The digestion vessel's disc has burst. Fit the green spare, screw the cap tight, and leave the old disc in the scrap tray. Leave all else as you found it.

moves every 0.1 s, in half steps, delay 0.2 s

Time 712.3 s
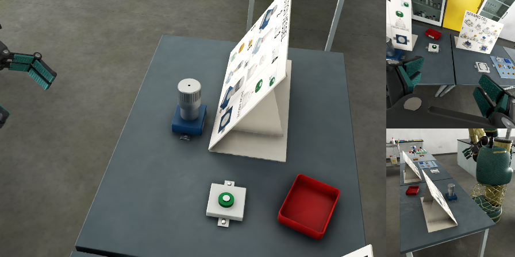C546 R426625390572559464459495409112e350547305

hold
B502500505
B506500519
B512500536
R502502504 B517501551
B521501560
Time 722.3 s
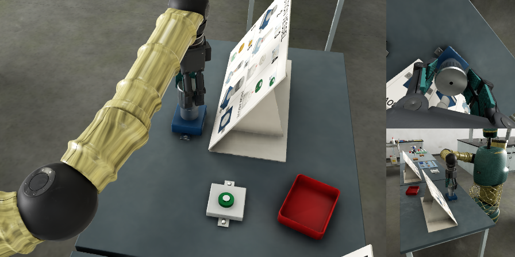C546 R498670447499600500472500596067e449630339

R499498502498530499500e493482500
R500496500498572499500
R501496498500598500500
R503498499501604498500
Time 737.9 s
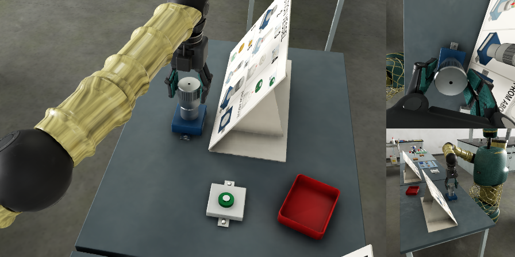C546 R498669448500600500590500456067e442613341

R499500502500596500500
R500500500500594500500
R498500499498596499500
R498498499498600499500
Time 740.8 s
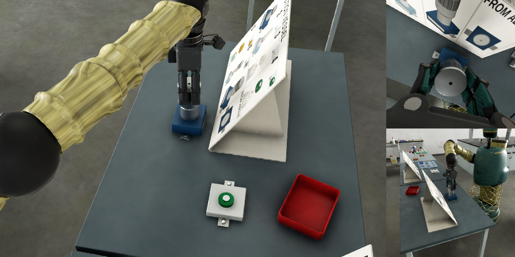C546 R498669448501600500519500402055e440608342

R497496498502394501500
R497496498502394501500
R497496498499396502500
R497496498499396502500
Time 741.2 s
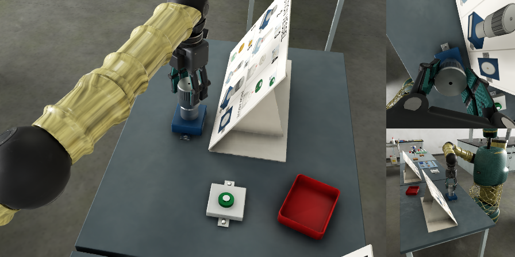C546 R498669448501600500583500444055e443613340

R497496498499394502500
R497496498501394503500
R497494498501396503500
R497494498499396502500e504510498
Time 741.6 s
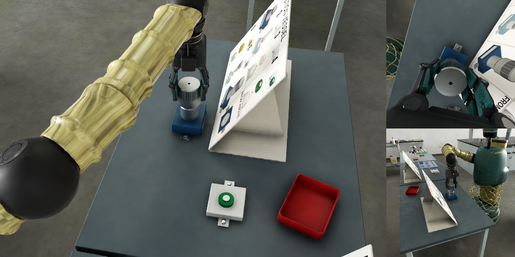C546 R498669448501600500598499519055e445618340

R497494498499394502500
R497494498499394502500
R497494498499394502500
R497494498499396502500
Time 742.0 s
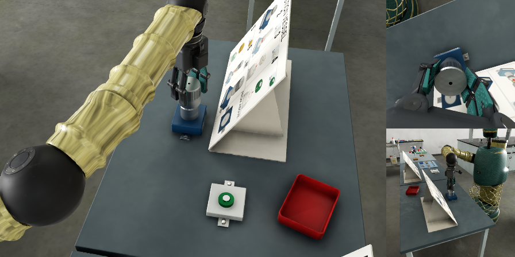C546 R497669448501600500556499583055e446621339

R497492498499406502500
R497492498499430502500
R496490500500452500500
R497488498500462500500
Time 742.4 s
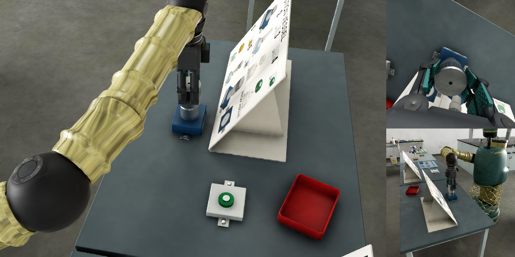C546 R497668448500600500494500600055e448624339

R497488498499468502500
hold
R499496502500496500500
hold
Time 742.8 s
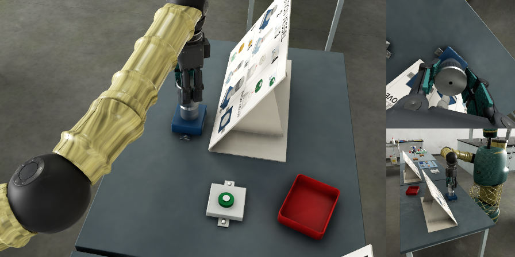C546 R497667448500600500472500596055e448625339

hold
R500478500
R500458500
R498440499
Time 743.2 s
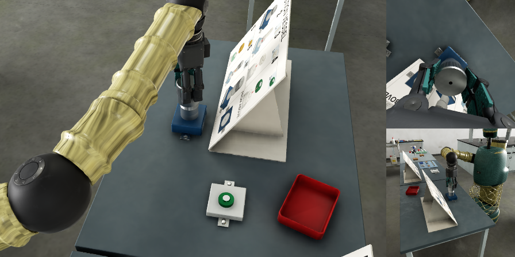C546 R497666448500600500472500596055e447624339

R496438502500504500500
R493448517500522500500
R486464531498542499500
R483478541498554499500
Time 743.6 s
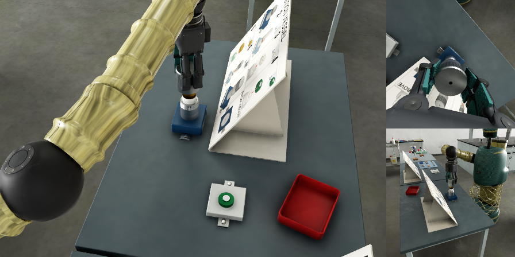C546 R496654449499600500479499598055e444619343

R483488545501560498500
R483496545501562498500
R480496546500564500500
R480496546500564500500
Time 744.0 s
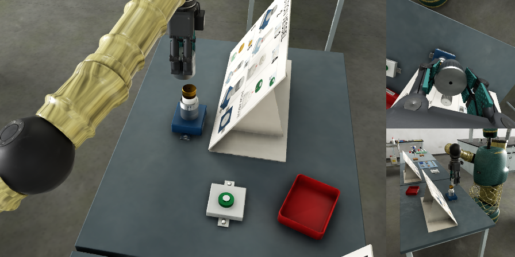C546 R493652458500600500522500597055e440617353

R483496545501564498500
R481498544501562498500
R480502546500562500500
R481520544498560499500
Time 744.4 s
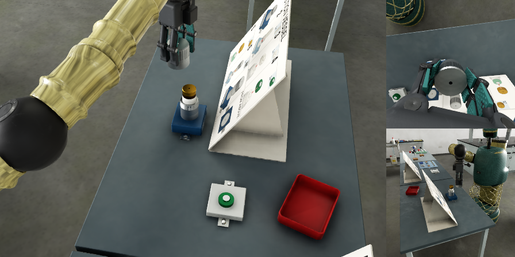C546 R489652468500600500565500576055e434617363

R483544541498556499500
R486570531500544500500
R491588520502530501500
R496596511503518499500
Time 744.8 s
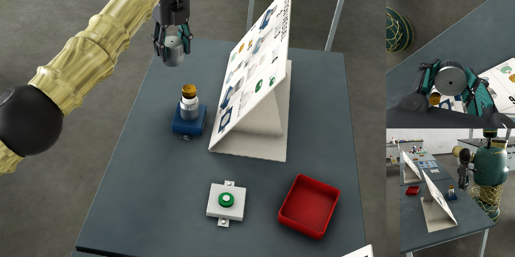C546 R486661477500600499590500544055e432621371

R497594505501510498500
R496580502500504500500
R500562500
R501538498
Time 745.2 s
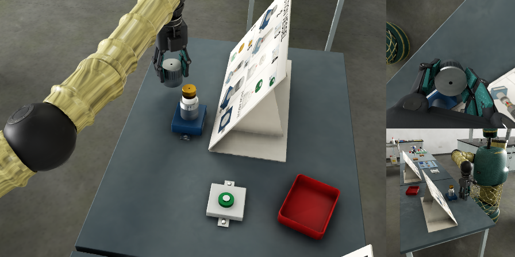C546 R485682479500600500594500535055e436629369

R498518499
R497506501
R498504499500500500518
R500504500
